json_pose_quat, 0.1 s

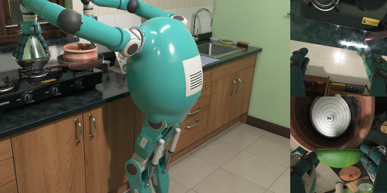R 448 38 278, -5 -7 -100, 82 -58 -1, 96, tips 0 -57 146, 12 55 147, -12 56 147. L 353 509 298, 0 0 -100, 0 -100 0, 126, tips 0 75 145, 12 -74 147, -12 -74 147. Base. Camera -912 1399 661, 54 -76 -36, -81 -59 3
{"right": {"position": [0.448, 0.038, 0.278], "rotation": [0.017, 0.887, 0.460, -0.039], "gripper": 0.096, "thumb": [0.000, -0.057, 0.146], "index": [0.012, 0.055, 0.147], "middle": [-0.012, 0.056, 0.147]}, "left": {"position": [0.353, 0.509, 0.298], "rotation": [0.000, -1.000, 0.001, -0.002], "gripper": 0.126, "thumb": [0.000, 0.075, 0.145], "index": [0.012, -0.074, 0.147], "middle": [-0.012, -0.074, 0.147]}, "base": [0.000, 0.000, 0.000]}

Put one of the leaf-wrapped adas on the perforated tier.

{"right": {"position": [0.457, 0.082, 0.277], "rotation": [0.023, 0.892, 0.448, -0.046], "gripper": 0.081, "thumb": [0.000, -0.048, 0.146], "index": [0.012, 0.047, 0.148], "middle": [-0.012, 0.048, 0.147]}, "left": {"rotation": [-0.001, -1.000, 0.001, -0.002]}}
